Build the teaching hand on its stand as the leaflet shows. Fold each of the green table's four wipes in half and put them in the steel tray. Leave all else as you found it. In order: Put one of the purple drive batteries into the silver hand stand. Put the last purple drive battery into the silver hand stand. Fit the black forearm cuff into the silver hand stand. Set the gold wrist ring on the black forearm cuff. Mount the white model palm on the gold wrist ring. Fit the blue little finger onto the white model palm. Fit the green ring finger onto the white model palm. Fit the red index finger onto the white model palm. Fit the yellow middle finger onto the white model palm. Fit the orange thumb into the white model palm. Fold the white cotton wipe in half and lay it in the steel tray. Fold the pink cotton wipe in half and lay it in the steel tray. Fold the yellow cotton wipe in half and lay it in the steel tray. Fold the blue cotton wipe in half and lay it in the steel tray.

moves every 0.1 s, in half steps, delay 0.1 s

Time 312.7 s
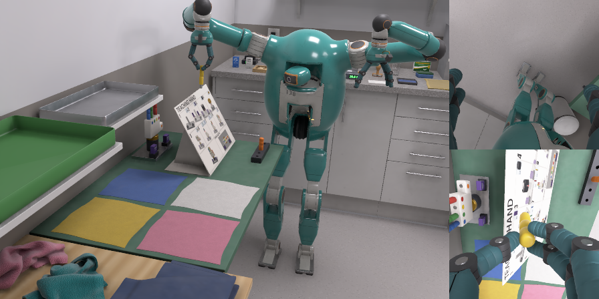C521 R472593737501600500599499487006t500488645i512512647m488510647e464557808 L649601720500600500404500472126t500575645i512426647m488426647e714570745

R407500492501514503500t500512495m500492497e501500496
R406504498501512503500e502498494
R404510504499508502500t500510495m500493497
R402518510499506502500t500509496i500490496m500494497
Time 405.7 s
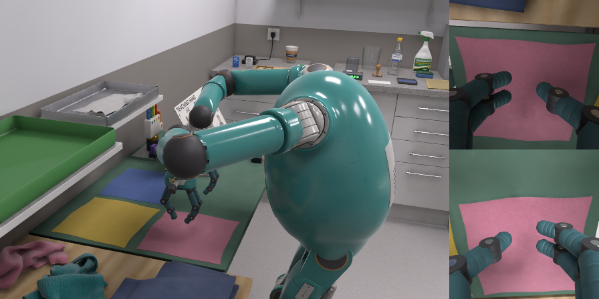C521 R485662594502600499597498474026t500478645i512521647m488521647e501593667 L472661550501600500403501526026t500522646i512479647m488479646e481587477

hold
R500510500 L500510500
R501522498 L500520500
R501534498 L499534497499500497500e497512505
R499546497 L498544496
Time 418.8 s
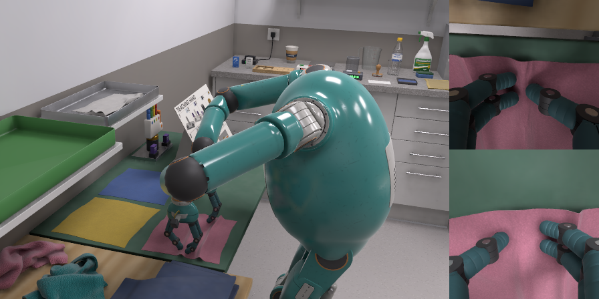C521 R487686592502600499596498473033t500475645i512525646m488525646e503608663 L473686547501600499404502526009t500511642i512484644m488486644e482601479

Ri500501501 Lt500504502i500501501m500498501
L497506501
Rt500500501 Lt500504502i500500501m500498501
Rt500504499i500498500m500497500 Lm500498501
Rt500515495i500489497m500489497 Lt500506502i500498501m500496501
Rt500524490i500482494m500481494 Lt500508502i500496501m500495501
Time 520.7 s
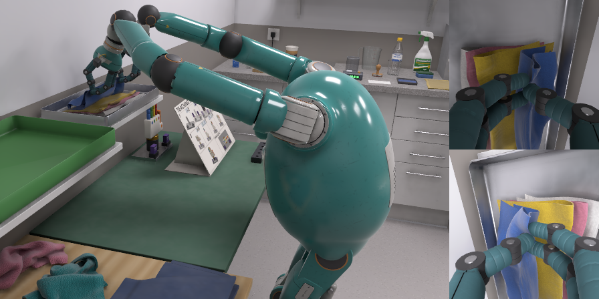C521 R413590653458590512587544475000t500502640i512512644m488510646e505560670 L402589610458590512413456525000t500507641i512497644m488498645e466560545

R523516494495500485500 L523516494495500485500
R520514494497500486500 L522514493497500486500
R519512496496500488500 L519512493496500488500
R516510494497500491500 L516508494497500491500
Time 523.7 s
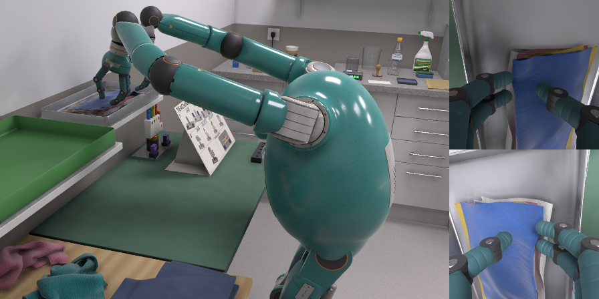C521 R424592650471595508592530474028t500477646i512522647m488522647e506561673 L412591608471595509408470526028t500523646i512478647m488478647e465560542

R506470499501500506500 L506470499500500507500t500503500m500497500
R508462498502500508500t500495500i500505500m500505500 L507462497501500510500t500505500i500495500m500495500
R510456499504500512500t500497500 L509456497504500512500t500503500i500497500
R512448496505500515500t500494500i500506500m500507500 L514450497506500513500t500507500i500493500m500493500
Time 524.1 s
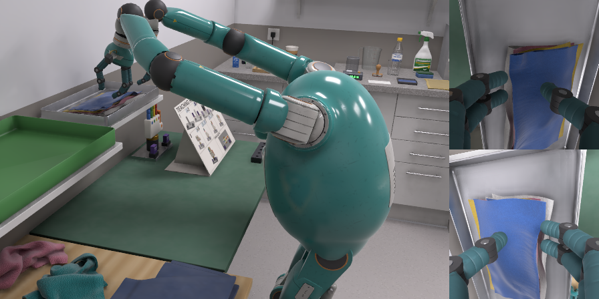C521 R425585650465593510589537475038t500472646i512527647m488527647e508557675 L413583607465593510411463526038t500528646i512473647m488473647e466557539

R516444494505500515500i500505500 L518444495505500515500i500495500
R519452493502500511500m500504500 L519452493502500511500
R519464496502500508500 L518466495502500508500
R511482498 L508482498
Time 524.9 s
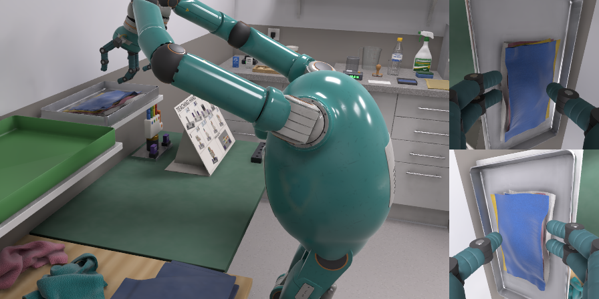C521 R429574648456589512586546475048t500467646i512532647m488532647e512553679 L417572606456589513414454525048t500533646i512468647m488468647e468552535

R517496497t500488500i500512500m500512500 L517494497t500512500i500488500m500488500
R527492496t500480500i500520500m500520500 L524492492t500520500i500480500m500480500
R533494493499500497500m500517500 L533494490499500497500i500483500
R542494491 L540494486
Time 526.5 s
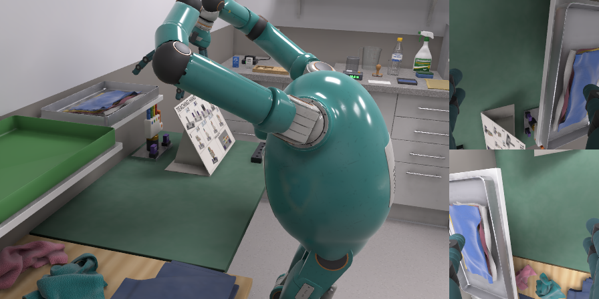C521 R470578645463592511589539474126t500425646i512574647m488574647e529549698 L455577591463592511412461526126t500575646i512426646m488426646e472548514

R524512499499500497500 L522514488
R512508500
R503502499 L503502499
hold
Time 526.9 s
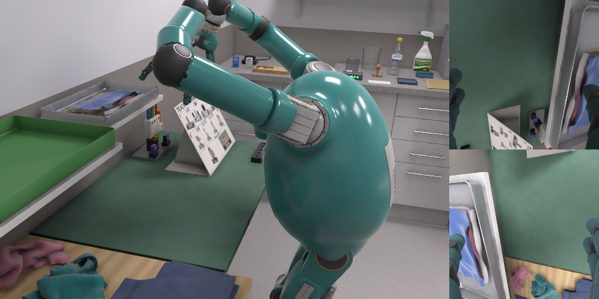C521 R473580645464593510589538474126t500425646i512574647m488574647e531549700 L458579589464593511411463526126t500575646i512426647m488426646e472548512

hold
hold
hold
hold
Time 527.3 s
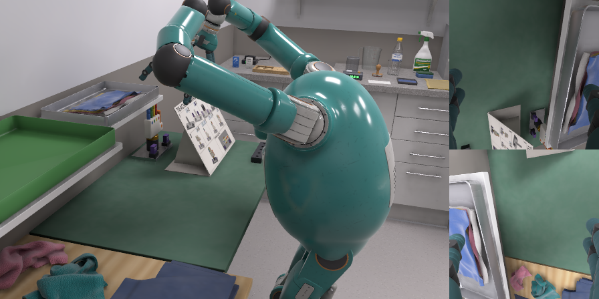C521 R473579645464593510589538474126t500425646i512574647m488574647e531549699 L458579589464593511411463526126t500575646i512426647m488426646e472548513

hold
hold
hold
hold
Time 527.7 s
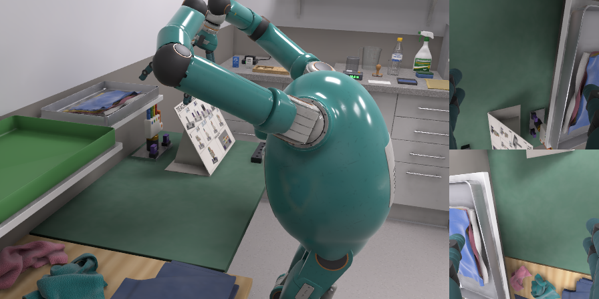C521 R473579645464593510589538474126t500425646i512574647m488574647e531549699 L458579589464593511411463526126t500575646i512426647m488426646e472548513

done
